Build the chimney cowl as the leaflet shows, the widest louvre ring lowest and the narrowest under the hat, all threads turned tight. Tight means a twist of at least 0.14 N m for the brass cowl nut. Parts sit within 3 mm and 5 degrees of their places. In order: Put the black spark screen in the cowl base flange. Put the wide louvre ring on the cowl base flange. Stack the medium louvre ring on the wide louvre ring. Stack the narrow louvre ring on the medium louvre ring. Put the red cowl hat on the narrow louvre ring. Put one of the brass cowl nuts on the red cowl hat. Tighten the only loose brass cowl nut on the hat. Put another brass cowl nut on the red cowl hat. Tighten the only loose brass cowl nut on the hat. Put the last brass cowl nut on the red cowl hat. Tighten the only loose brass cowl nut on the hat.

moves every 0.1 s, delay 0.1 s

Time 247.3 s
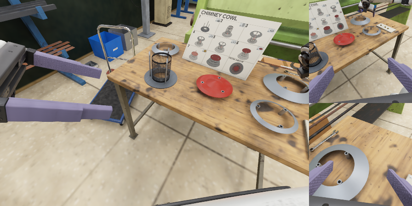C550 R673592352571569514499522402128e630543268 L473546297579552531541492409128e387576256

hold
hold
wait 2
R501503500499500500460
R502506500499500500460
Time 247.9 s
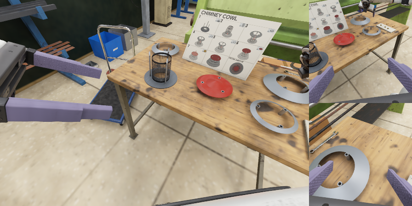C550 R673592352571569515498523403128e630543268 L473546297579552531541492409128e387576256

R504510501500500500460
R506514502
R507516502
R508517502500499500466
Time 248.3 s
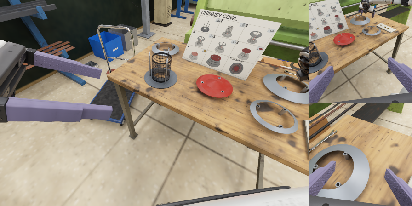C550 R676597353571569514498522402096e629545269 L473546297579552531541492409128e387576256

R508517501
R508516501
R508516502
R508517502
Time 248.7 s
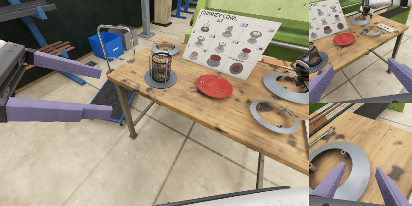C550 R679604353571569514499522402073e628547270 L473546297579552531541492409128e387576256

R508516502
R509515501
R508514502
R507513502
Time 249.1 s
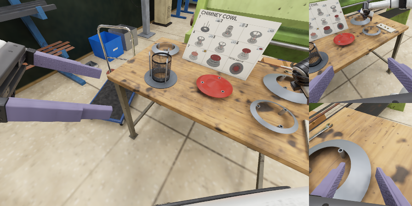C550 R683611354571569514499522402073e626550272 L473546297579552531541492409128e387576256

R505509501
R503505501
R502502500
hold
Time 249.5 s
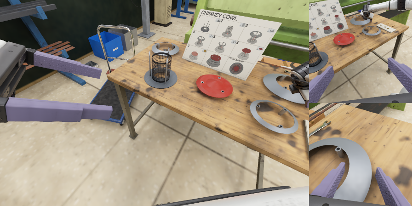C550 R685615355571569514499522402073e626551273 L473546297579552531541492409128e387576256

hold
R501501500500500500477
hold
hold
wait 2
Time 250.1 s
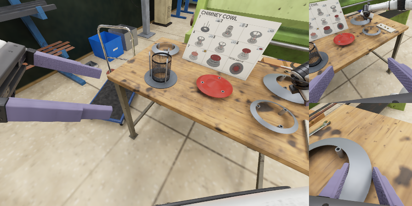C550 R685615355571569514499522402056e626551273 L473546297579552531541492409128e387576256

hold
R500498500
R500494500
R500486500
R499476501
R494470497502501500500
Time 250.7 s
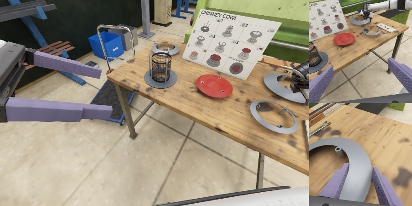C550 R685611354571569514499521402056e626549272 L473546297579552531541492409128e387576256

R486469492
R477469488502500500500
R468469485502499500500
R463467486501498500500
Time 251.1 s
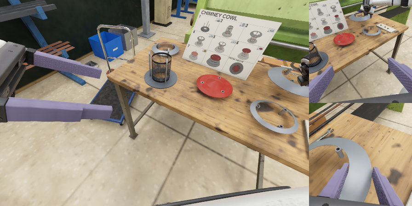C550 R677598350571569515499522402056e631544264 L473546297579552531541492409128e387576256

R460466491501496500500
R459465497501494500500
R459465502501493500500
R459466508501491500500
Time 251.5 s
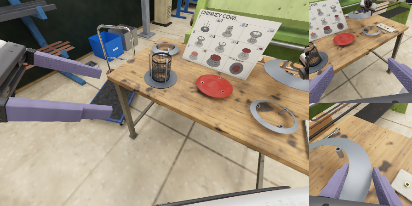C550 R660583347569569520506522403056e633540261 L473546297579552531541492409128e387576256

R458467514501489500500e497495509
R457468518501488500500e494495515
R456470521501487500500e492497518
R456474524502486500500e491498519
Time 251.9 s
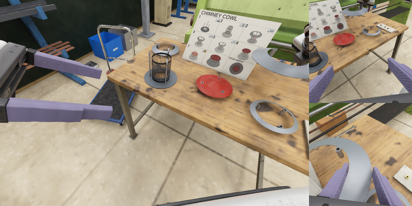C550 R642570353565569531523521405056e630539267 L473547297579552531541492409128e387576256

R456477526502485500500
R455480527501484500500
R453483528501484500500
R453486528502484501500
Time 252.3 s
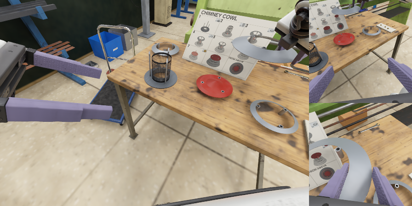C550 R622560364556569545545521413056e624538277 L473546297579552531541492409128e387576256

R452489527502483501500
R451492527502483500500
R450495526502483500500
R449499525501483501500
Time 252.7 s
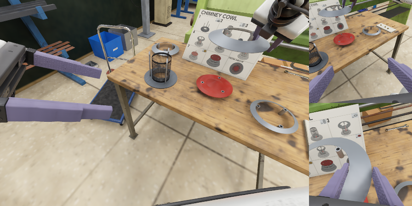C550 R600556376543569559565521427056e617538286 L473546297579552531541492409128e387576256

R449501524501483501500
R449503523502484501500e484500515
R448506521502484501500e484501514
R448507520501484501500e484503513
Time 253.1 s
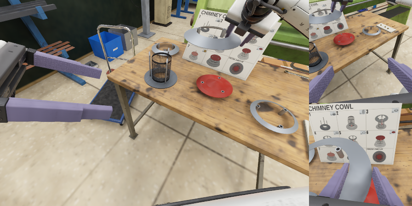C550 R577558387526569567582521446056e609539293 L473547297579552531541492409128e387576256

R448509518501484501500
R448510517502485501500
R448513515501485501500
R450514514501486501500
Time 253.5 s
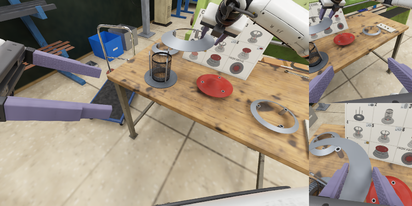C550 R554562395510569572592521468056e600540300 L473546297579552531541492409128e387575257

R452514513501487502500
R460512510501489502500
R473508506501492501500
R486504503501496501500
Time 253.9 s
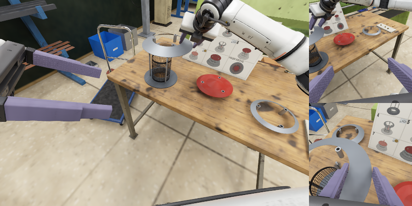C550 R535569400496569572597521485056e592543304 L473546297579552531541492409128e387575256

R495500500
hold
R500498499500500502500
R500499500
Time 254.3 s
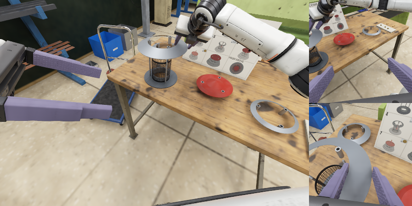C550 R533569400494569573597521487056e591543304 L473546297579552531541492409128e387575256

hold
hold
R499500499
R499503499
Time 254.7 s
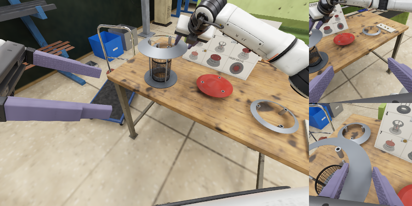C550 R533570400494569572597522487056e591543304 L473546297579552531541492409128e387575256

R499506499
R499507499
R499507498500500502500
R499506499
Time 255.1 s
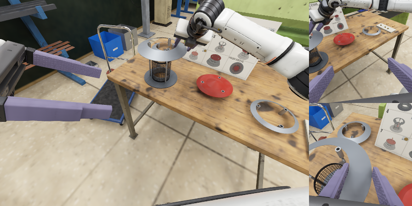C550 R532573400494569572597522487056e592545304 L473546297579552531541492409128e387575256

R500505499
R500505500
R500505500
R499507499
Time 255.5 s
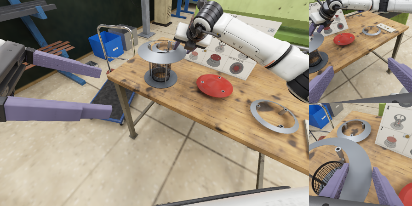C550 R532576400494569572597523487056e592546303 L473546297579552531541492409128e387575256

R499512499
R500516500
R500519500
R500522499
